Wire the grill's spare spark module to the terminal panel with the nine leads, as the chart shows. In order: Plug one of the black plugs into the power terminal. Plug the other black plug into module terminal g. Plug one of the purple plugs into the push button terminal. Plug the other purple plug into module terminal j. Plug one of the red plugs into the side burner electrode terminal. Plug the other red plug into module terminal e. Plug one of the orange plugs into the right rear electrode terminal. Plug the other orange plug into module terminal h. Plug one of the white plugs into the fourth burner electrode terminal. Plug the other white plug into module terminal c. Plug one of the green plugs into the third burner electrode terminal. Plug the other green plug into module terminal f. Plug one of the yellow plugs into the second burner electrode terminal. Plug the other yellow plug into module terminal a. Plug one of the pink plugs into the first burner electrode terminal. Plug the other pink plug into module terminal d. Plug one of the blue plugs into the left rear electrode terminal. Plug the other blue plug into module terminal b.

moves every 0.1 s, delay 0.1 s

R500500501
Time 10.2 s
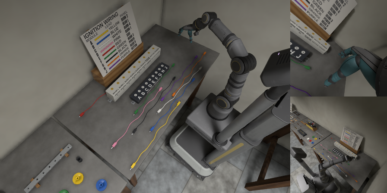C559 R570692480500600500430500571081t513490603i518589604m503590605e621657393

Rm500499500
Ri498500500m500484499
Ri496500500m500463488
Ri496500500m501453468
Ri497500500m502465463
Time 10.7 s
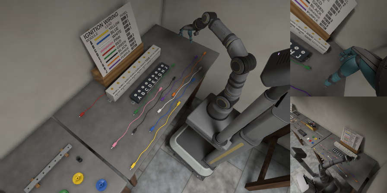C559 R570692480500600500430500571073t513490603i515589604m503562599e621657393

hold
hold
Rm500498494
Rm500500495
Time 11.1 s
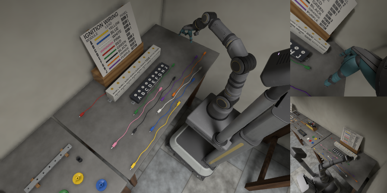C559 R570692480500600500430500571060t513490603i513589604m505537566e621657393

R500498500
R500492500e500492500
R500484500e500483500
R500475501e500476500
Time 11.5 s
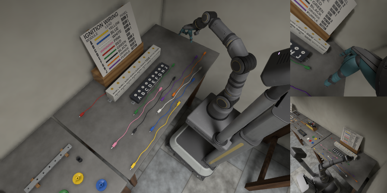C559 R570692480500600500430500571061t513489603i513589604m505537562e621657393

R500470501e499475501
R500469501e499475501
R500473500e500475500
R500474500e500475500
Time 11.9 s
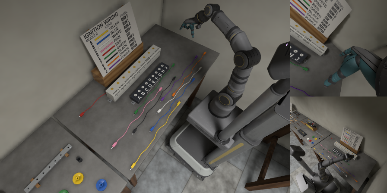C559 R570680480500600500430500571061t513489603i513589604m505537562e621648393

R500476501e500475500
R500475501e500475500
R500476501e500475500
R500476501e500475500
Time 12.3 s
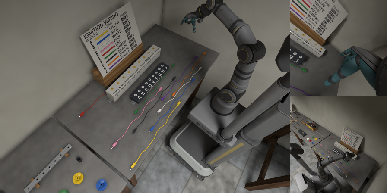C559 R570672480500600500430500571061t513489603i513589604m505537562e621639393

R500480500e501475499
R500487500e501480499
hold
hold
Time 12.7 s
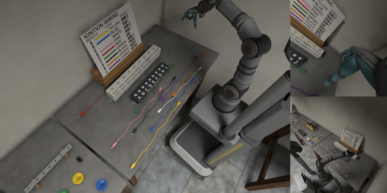C559 R570665480500600500430500571061t513489603i513589604m505537562e621630393

hold
R500499501
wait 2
B500496502
B500485510
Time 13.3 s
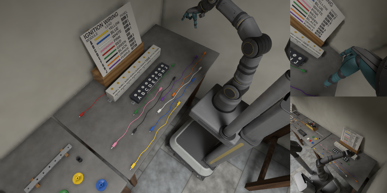C559 R570665480500600500430500571061t513489603i513589604m505537562e622629392

B499469520
B499455528
B500446533
B500443535
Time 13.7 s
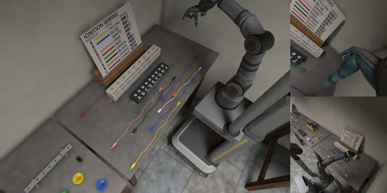C559 R572664484500600500427500568061t513489603i513589604m505537562e629629400

B500446534
B500455529
B500469521
B500485510
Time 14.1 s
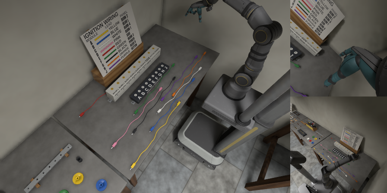C559 R578665493500600500421500561061t513489603i513589604m505537562e642629414

hold
hold
hold
hold
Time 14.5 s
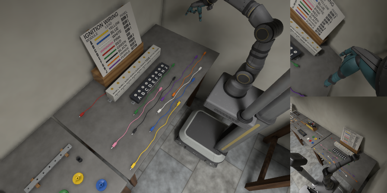C559 R578664494500600500419500559061t513489603i513589604m505537562e644629417

R498502496499500500500t500502500i500499500
R493506489498499501500t500507501i500494501
R487511478497498502500t500512501i500488501
R483515469495497503500t500515501i500485501
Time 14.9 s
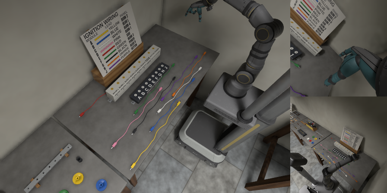C559 R577665493500600499419500559057t513492604i513586604m505537562e644629416

R478520460494496504500t500513500i500487500
R474523454492496504500t500512500i500487500
R472525450492496504500t500513500i500488500
R471525449492496504500t500505500i500496500
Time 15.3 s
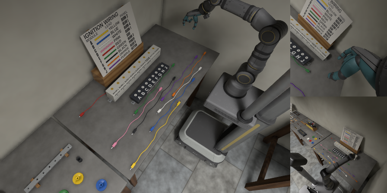C559 R570672479495600492417500555032t513508604i513569605m505537562e647629413

R472525449492495505500t501519496i501482496m500500498
R472525450492495505500t500501500i500496500m500500501
R472526450491495505500t500502500m500500501
R472526450492496504500t500510498i501490498m500499500
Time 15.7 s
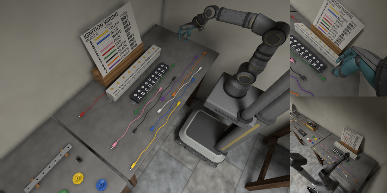C559 R559681460491598482414501550010t513523603i513554604m505537561e649629410

R472526450492496504500t500499500i500502500m500500501
R471525450492496505500
R471525450492497505500t500494502m500500501
R471526450492498505500i499503501
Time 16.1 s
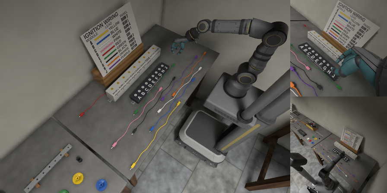C559 R549691441487595472411501546011t513522604i513556605m505536563e647629410

R471527451492500505500
R470527451493502505500
R470527451493503504500
R470527451493503504500
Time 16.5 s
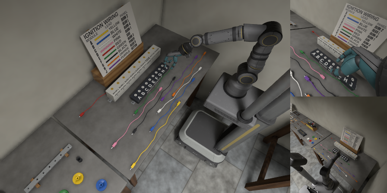C559 R538700422482591463411500545016t513519605i513559606m505536563e641629411

R470527451493503505500
R470527452493503505500
R470527451493503505500
R470527451493502504500
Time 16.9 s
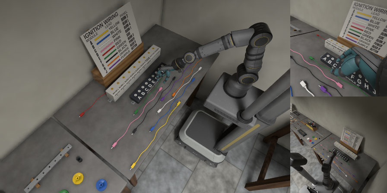C559 R527711404476586456412500548016t513520605i513559606m505536563e630632411

R470527451493502505500
R470527451493503505500
R470527451493503505500
R470527451493503504500
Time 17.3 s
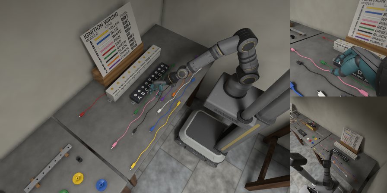C559 R516721386470581450414500551016t513520605i513559606m505536563e616638409

R470527451493503504500
R470527452493503505500
R471527454494503505500
R473528458494503504500
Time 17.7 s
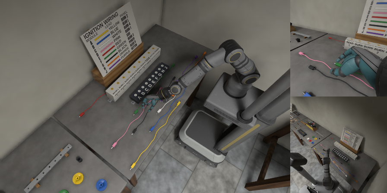C559 R505731367464575444416500554016t513520605i513559606m505536563e603649402

R477526465495502503500
R482524473
R487518484498501502500e487526493
R493512491
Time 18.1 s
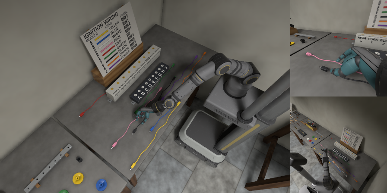C559 R496741353460570441417501556016t513520605i513559606m505536563e594662394

R496506497
R499502499
hold
hold
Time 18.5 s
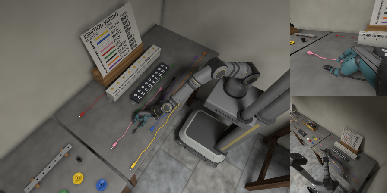C559 R494744350459569440418500557016t513520605i513559606m505536563e592667393

hold
hold
R500498502
hold
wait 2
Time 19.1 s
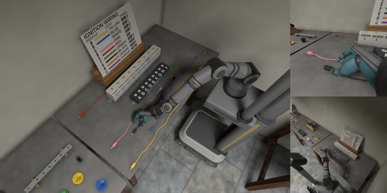C559 R494744350459569440418500557016t513520605i513559606m505536563e592667394

R501499501
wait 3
R498504498502501498500
R495507493504501497500
R491511487505501497500
R490513485504500498500
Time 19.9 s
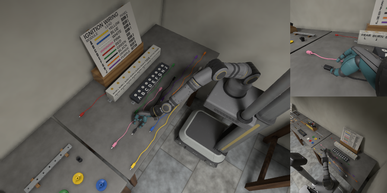C559 R493745350460571442418501558016t513520605i513559606m505536563e593668390

R492513487
R495511492
R497506497500501500500
hold
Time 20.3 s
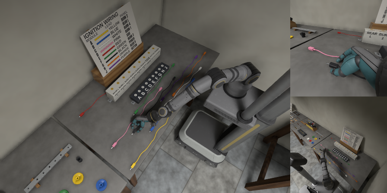C559 R490750345461574445418500557016t513520605i513559606m505536563e592675384

hold
R501499501500500500500
hold
Rt500505500i500496500
Rt500507500i500494500
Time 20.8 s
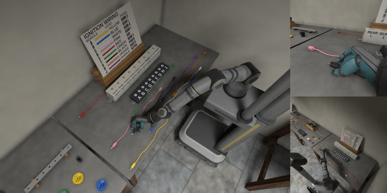C559 R490751344461574445419500558015t513520605i513559606m505536563e592676384

Rt500507500i500494500
Rt500506500i501494500
Rt500506500i501494500
Rt500506500i501494500
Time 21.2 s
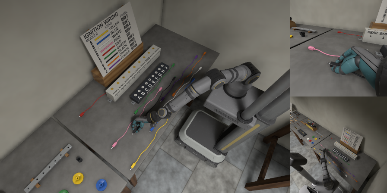C559 R490751344461574445419500558004t513527605i513552606m505536563e592676384

Rt500502499i500497499
Rt500511496i501489496m500500498
Rt502520492i503481492m500500497
Rt503525489i505477489
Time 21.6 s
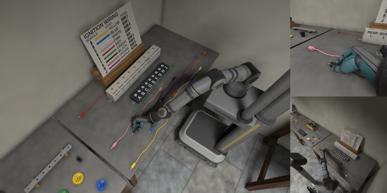C559 R490751344461574445419500558001t513529605i513550606m505536562e592676384

Rm500500497
R501495501t503524489i505476489m500500497
R501490503
R503484507502499501500m500500497
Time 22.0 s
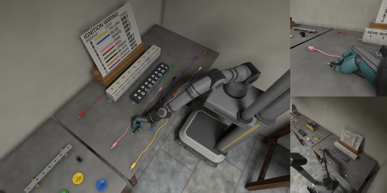C559 R490751344461574445419500558000t513530604i513550605m505536559e592676384

R505480513504498501500
R508478521508496502500
R510478530511494503500i505476488m500500498
R513481538515492504500
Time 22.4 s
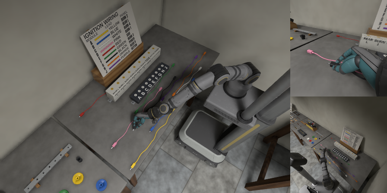C559 R492743349461577449417495555000t513531604i513550606m505537556e594669386

R514484542518491505500
R514487544519490506500m500501498
R515488544519490506500
R515488544519490506500
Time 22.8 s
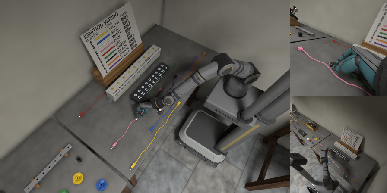C559 R497738365461584462412478542000t513530604i513549605m505537554e597659393

R515488544520490505500
R514488544520489505500
R514488545520489505500
R514488545519490506500
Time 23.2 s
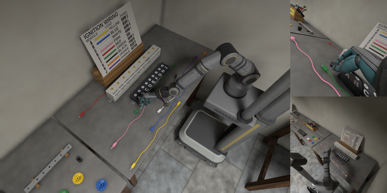C559 R502734381458588479410463523001t513530604i513549605m505538553e601651402

R515488545519490506500
R515489544519490506500
R515489544519490505500
R515489544519490506500
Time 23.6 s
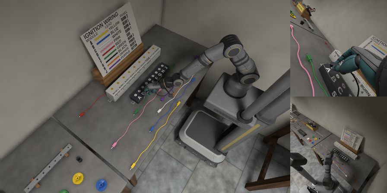C559 R507730398453588494412453501001t513530604i513549605m505538553e606646409

R515489545520490505500
R514489547519490505500
R513490549519491503500
R513490553517492501500
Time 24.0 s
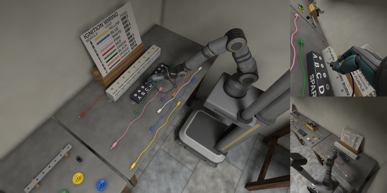C559 R512726415447584509416450478001t513530604i513549605m505538553e611642416

R512491556517493498500
R512492560516494496500
R511492562516495495500
R510492563516495494500
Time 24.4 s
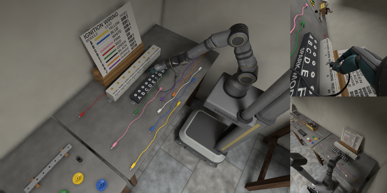C559 R516723435447582522418458461001t513530604i513549605m505538553e615640422

R510492563516495494500
R511493564516495494500e502503514
R511493564516495494500
R510493563516495494500
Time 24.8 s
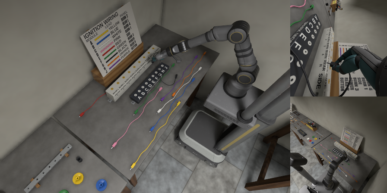C559 R519720459451580536418473449001t513530604i513549605m505538553e618640428

R510494563516496494500
R509494562516496494500
R508496560515496495500
R503501554512496496500
